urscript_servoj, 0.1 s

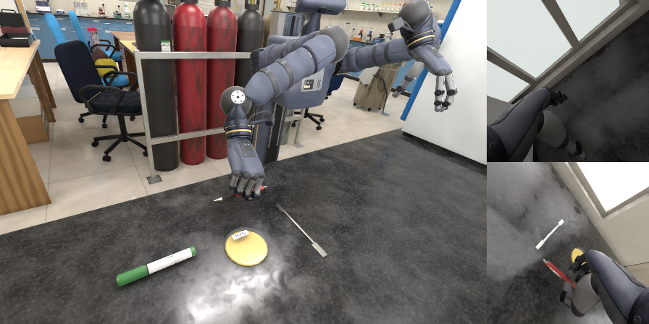R joints 111 2 113 98 114 61 65, 497 -565 33, 0 -22 -98, 100 -1 0, 0, tips 18 35 106, 19 55 108, 6 44 66, -10 42 59, -21 40 53. L joints 110 7 -81 82 -107 94 -107, 561 -61 243, 0 0 -100, -100 0 0, 96, tips 15 12 123, 21 -106 124, 4 -106 125, -13 -107 122, -28 -104 102. Torso joints 542. Camera 866 -823 409, -70 48 -53, 52 85 9
servoj([1.9319, 0.0267, 1.9708, 1.7171, 1.9961, 1.0733, 1.1291]) # right
rq_move(255) # right
set_thumb([0.018, 0.035, 0.106]) # right
set_index([0.019, 0.055, 0.108]) # right
set_middle([0.006, 0.044, 0.066]) # right
set_ring([-0.010, 0.042, 0.059]) # right
set_little([-0.021, 0.040, 0.053]) # right
servoj([1.9280, 0.1195, -1.4217, 1.4245, -1.8711, 1.6379, -1.8681]) # left
rq_move(0) # left
set_thumb([0.015, 0.012, 0.123]) # left
set_index([0.021, -0.106, 0.124]) # left
set_middle([0.004, -0.106, 0.125]) # left
set_ring([-0.013, -0.107, 0.122]) # left
set_little([-0.028, -0.104, 0.102]) # left
set_torso([0.542])

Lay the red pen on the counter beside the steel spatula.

servoj([1.9326, 0.0273, 1.9712, 1.7132, 1.9924, 1.0821, 1.1193]) # right
set_thumb([0.018, 0.037, 0.105]) # right
set_index([0.019, 0.052, 0.106]) # right
set_middle([0.006, 0.045, 0.066]) # right
set_little([-0.021, 0.040, 0.054]) # right
